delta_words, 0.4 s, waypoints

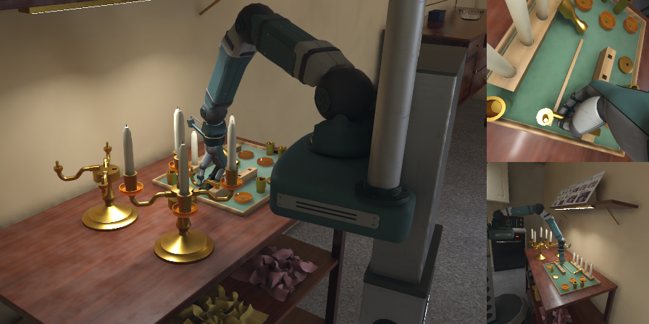R -115 708 1457, -49 80 -34, 66 60 45, 4, tips 15 37 124, 24 56 125, 6 56 125. Base. Camera 1503, 1 40 92, 100 -2 0

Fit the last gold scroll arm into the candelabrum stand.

R up 16 tipaway 0 close 4t503520492i498491496m500492496 B500500500
